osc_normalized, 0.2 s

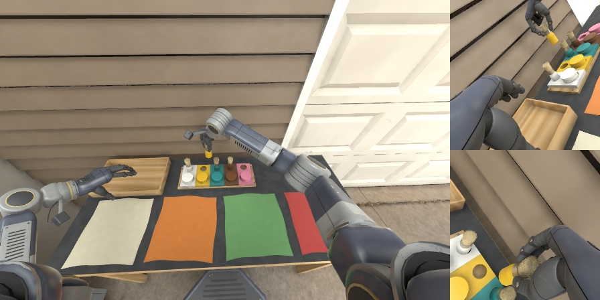R 609 59 185, 0 0 -100, 91 40 0, 19, tips 15 29 124, 24 62 125, 6 63 125, -10 42 56, -22 42 51. L 442 387 153, 32 -27 -91, -69 58 -42, 96, tips 15 12 123, 21 -106 124, 4 -106 125, -13 -107 122, -28 -104 102. Base. Camera 114 -1 673, 70 -3 -72, -4 -100 0

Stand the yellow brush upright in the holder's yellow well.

[-0.015, 0.179, -0.107, -0.009, 0.008, 0.095, 0.91, 0.000, 0.000, 0.000, 0.000, 0.000, 0.000, 0.000, 0.000, 0.000, 0.000, 0.000, 0.000, 0.000, 0.000, 0.000, 0.000, 0.000, 0.000, 0.000, 0.000, 0.000, -1.00, 0.000, 0.000, 0.000, 0.000, 0.000, 0.000, 0.000, 0.000, 0.000, 0.000, 0.000, 0.000, 0.000, 0.000, 0.000, 0.000, 0.000, 0.000]
